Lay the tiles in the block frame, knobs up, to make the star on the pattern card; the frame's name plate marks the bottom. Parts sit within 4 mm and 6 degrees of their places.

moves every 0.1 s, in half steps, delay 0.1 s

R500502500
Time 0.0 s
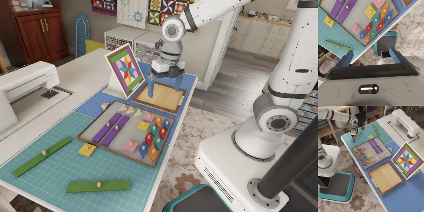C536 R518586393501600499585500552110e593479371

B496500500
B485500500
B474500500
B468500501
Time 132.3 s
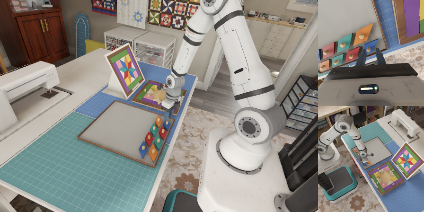C536 R533652431500600500560500580028e549505409

R498514496
hold
hold
hold
R502522501
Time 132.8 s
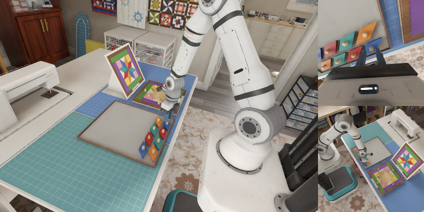C536 R533652430500600499560500580028e549506408

R502532501502498501500
R502538501
R502538501500500500472
R500530500
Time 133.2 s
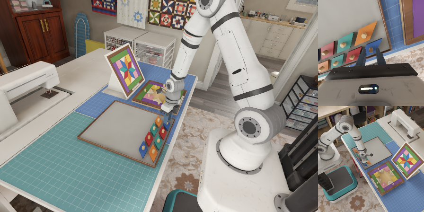C536 R533656430500600500560500580028e547508410

R500520500
hold
hold
R500512500
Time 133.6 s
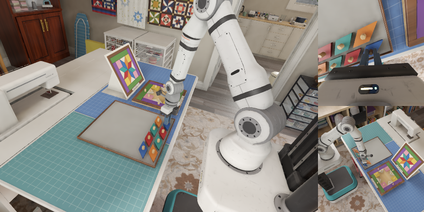C536 R533659430500600500560500580012e546510412

hold
hold
R500496500
R500480500
R502468504500502500500
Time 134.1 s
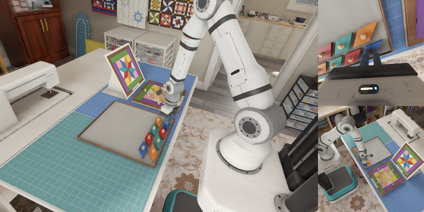C536 R533657430500600500560500580011e547509411

R501466511500508500500
R503474531500520500500
R506486552500532500500
R506498576500546500500
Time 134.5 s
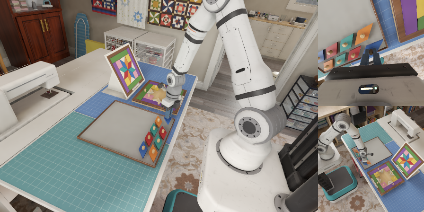C536 R533648433500600500566500575011e551503407

R508504593500556500500
R508506601500562500500
R508508604500564500500
R507510606500564500500
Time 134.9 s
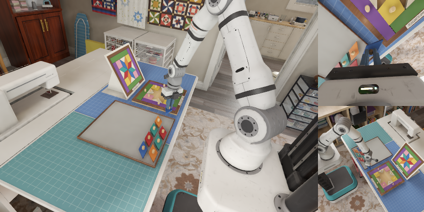C536 R535646452500600499590500544011e556506414

R507510606500564500500
R508512604500564500500
R508514601503564500500
R508516599503562500500
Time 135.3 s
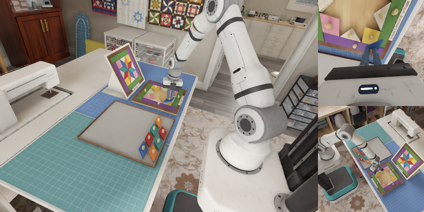C536 R536646475500600499600500497011e559514423

R506516592500558500500
R505518578500548500500
R505522565503540500500
R504528548503528500500
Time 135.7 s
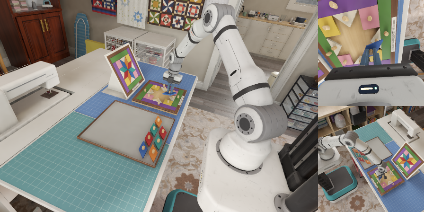C536 R538647494500600499590500456011e561525432

R503532531500518500500
R501536517500510500500
R499538507500506500500
R500534503
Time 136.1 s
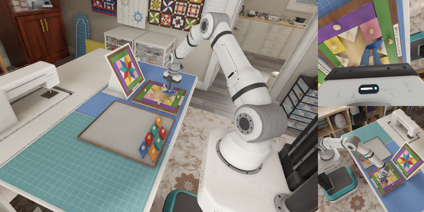C536 R538652502500600499581500442011e561532437

R500526500
hold
hold
hold
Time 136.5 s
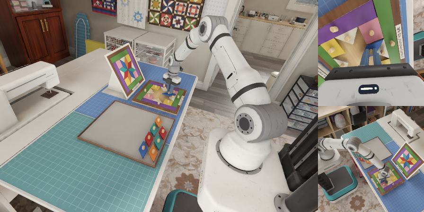C536 R538655502500600499581500441011e560534438

hold
R501512498502500501500
R501516498
R502520501
R502522501
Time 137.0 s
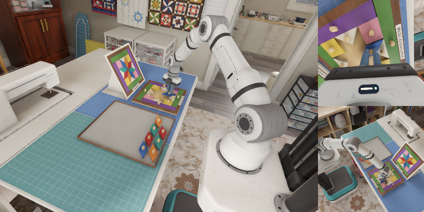C536 R538656502500600500581500441011e561534438

R503520500
R503518500
R503518500
R500516500
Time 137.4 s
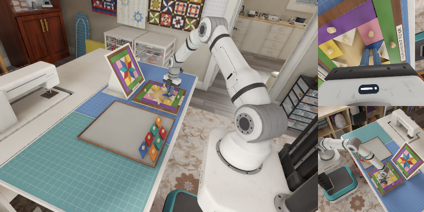C536 R539657502500600500581500441011e561535438

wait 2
R500514500500502500517
hold
R500512500500500500500
hold
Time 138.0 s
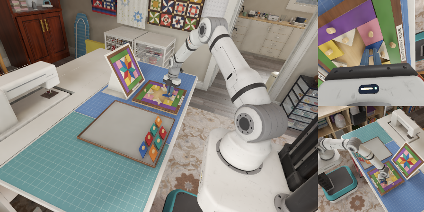C536 R539658502500600500580500440014e561536438

hold
R500512500
R500506500
R500492500
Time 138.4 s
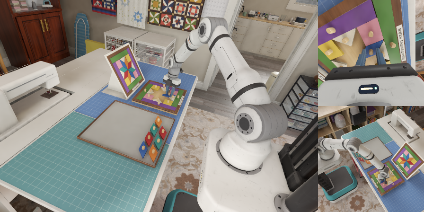C536 R539658502500600500581500441028e561536438

R500486497
R499488492500498500500
R497494479500492500500
R492498459500484500500
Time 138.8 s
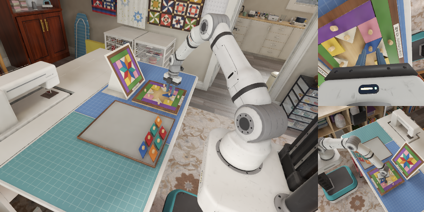C536 R539653501500600500581500442028e561532437

R490502434500476500500
R486504415500468500500
R482506401500464500500
R482508395498462499500
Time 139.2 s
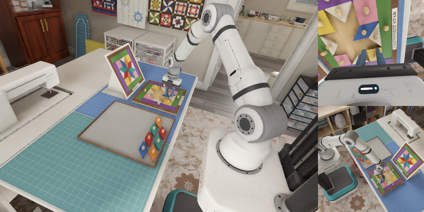C536 R536651486500600500591501459028e559523431

R483508394498462499500
R483508394500462500500
R483508394500462500500
R483510394498462499500
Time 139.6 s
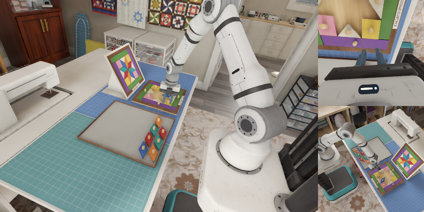C536 R532650463500600501599500487028e555513421

R482512395497462500500
R483514394499462502500
R484514395500462500500
R483514394500460500500
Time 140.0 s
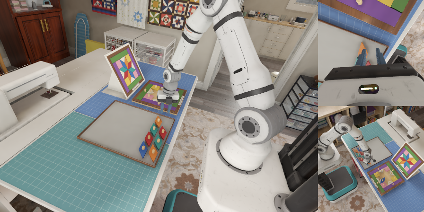C536 R529650440500600500599500516028e550507411

R483514394497460500500
R483514394497462500500
R482516395500464500500
R482518398500464500500
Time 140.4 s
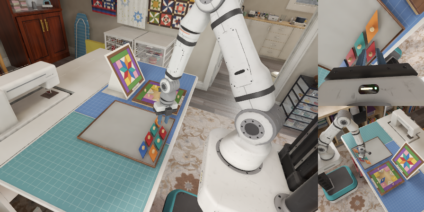C536 R525650417500600500590500544028e544503401

R484520408500466500500
R488520424499472502500
R492518448497480500500
R495516472498490499500
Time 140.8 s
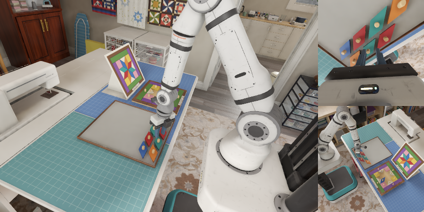C536 R522652398500600500577500563028e536502390

R498514487
hold
hold
hold
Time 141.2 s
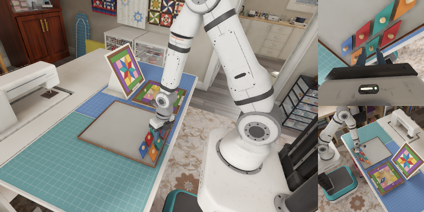C536 R521652396500600500576500565028e534503388

R500522500
R500532500
R500538500
R502538501502498501471
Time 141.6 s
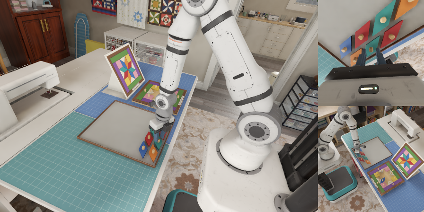C536 R522655396500600500576500565028e532505389

R502530501
R500520500500500500500
hold
hold
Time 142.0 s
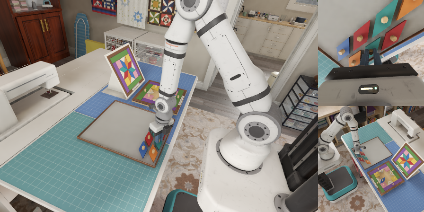C536 R522659396500600500575500566012e529508391

hold
R500496500
R500480500
R502468504
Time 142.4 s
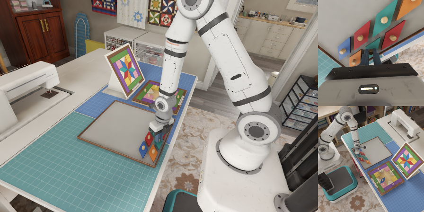C536 R522656396500600500575500566011e530507390

R502466513500502500500
R505476531500506500500
R507488551500510500500
R507498575500514500500
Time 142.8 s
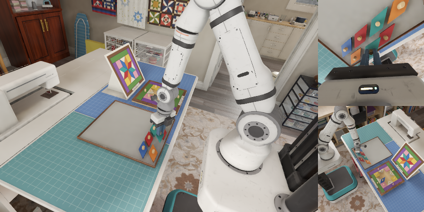C536 R522648400500600500577500563011e538500388

R509502592500518500500
R511506601500520500500
R513508603501520498500
R513508603501520498500
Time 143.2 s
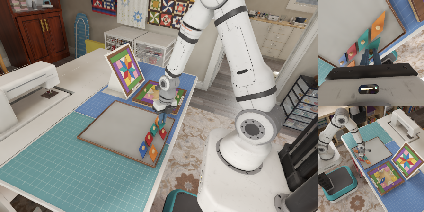C536 R524646420499600499585501552011e545500397

R511508601501520498500
R511510604500520500500
R511510604500520500500
R511510601501520498500
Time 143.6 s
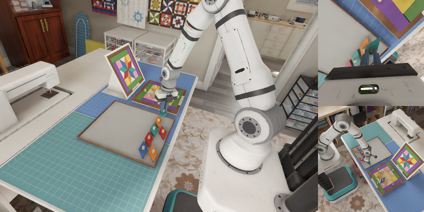C536 R527646443500600499592501539011e550504407

R511510601503520500500
R511512601502520501500
R511512604500520500500
R511512604501520498500
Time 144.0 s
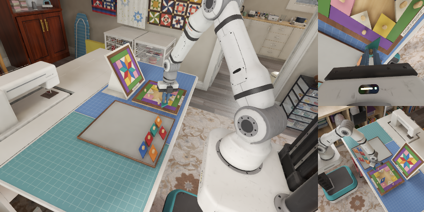C536 R529646465499600499597501524011e554510417

R511514601503520500500
R511516601502520501500
R511516601500520500500
R509516597500518500500
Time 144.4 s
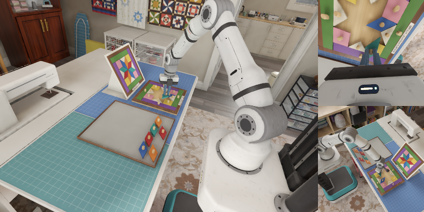C536 R531646487500600499600500510011e557520427

R509516589503518500500
R509518576503516500500
R507520563500512500500
R505526546500508500500
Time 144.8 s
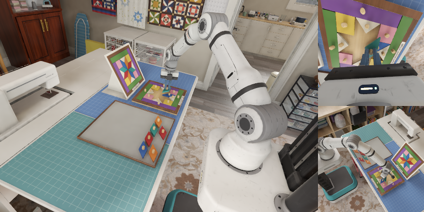C536 R533648505500600500600500497011e559531435

R503532531502506501500
R501538517
R501538508
R500532503
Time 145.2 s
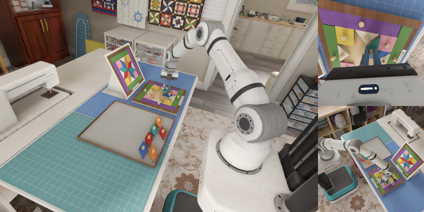C536 R534653511499600500600501493011e559540440

R500526500
hold
hold
hold
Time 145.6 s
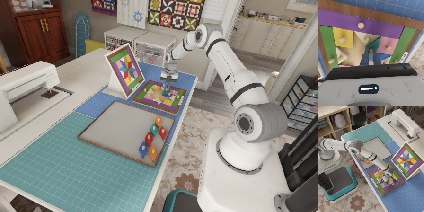C536 R534655511499600500600501493011e559542441

hold
R500512497
R500514497
R501518498
R502522501
R502522501
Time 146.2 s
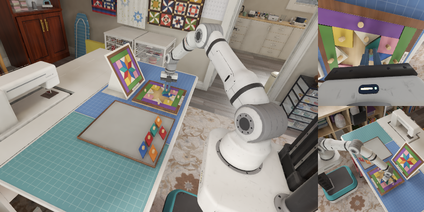C536 R534656511499600500600501494011e559542441

R503520500
R503518500
hold
R500514500
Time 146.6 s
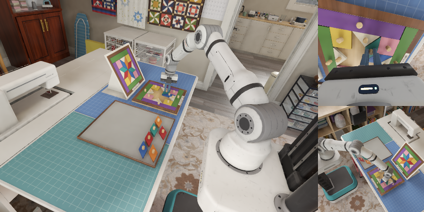C536 R534658511499600500600501494011e559543441

hold
hold
R500512500500500500517
hold
hold
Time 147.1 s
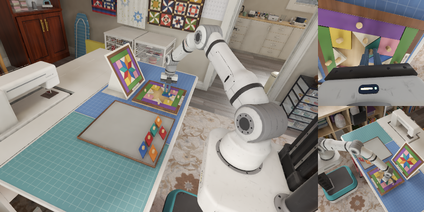C536 R534658511500600500600500494017e559543441

hold
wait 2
R500504500
R500492500
R500486497
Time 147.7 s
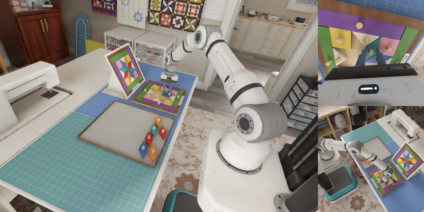C536 R534657511500600500600500493028e559543441

R499488492
R496494480500498500500
R491498461500494500500
R486502439500492500500
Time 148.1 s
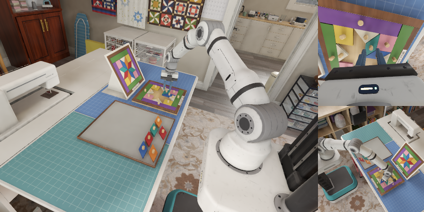C536 R534653509499600500600501494028e559538439

R482504419500490500500
R480506407498490499500
R478508400498488499500
R478508400500488500500
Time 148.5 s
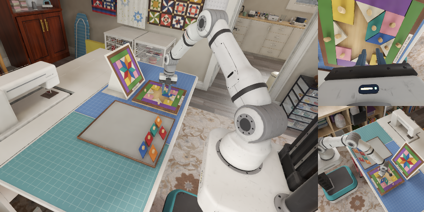C536 R530651493500600500600500501028e556527432

R478508400500488500500
R478508400500488500500
R478510400497490500500
R478512400497490500500
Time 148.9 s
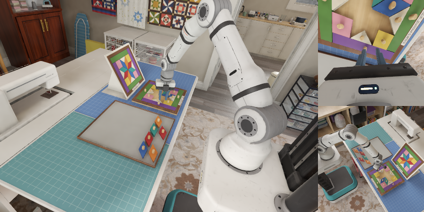C536 R525650471500600501599500510028e552517422

R479512401500488500500
R478512400500488500500
R479512398497488500500
R478514400497488500500
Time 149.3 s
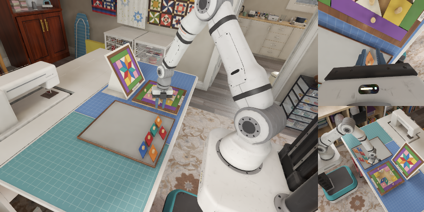C536 R521650449500600501598500518028e547510412

R479514401500488500500
R478516400500488500500
R478516400499488502500
R479516401499490502500
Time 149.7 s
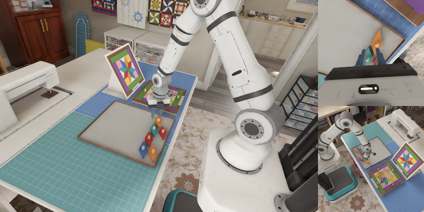C536 R516650428500600501596500527028e541506402

R478516402498490499500
R480518412498490499500
R484520429499492502500
R489518451499494502500
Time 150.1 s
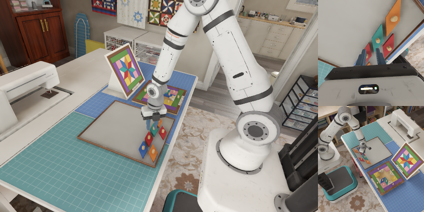C536 R511651407501600500594499535028e534505391

R495516472
R496516489
hold
R500512500
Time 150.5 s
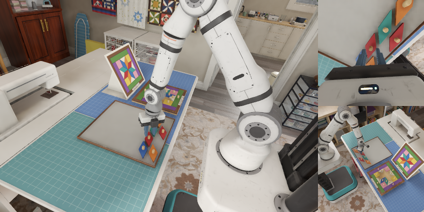C536 R510653400500600500593500537028e531505387

hold
hold
R500522500
R500532500
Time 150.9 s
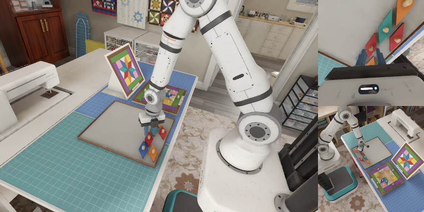C536 R510653400500600500593500537028e531505387

R500538500
R502536501500498500472
R502530501
R500522500500500500500
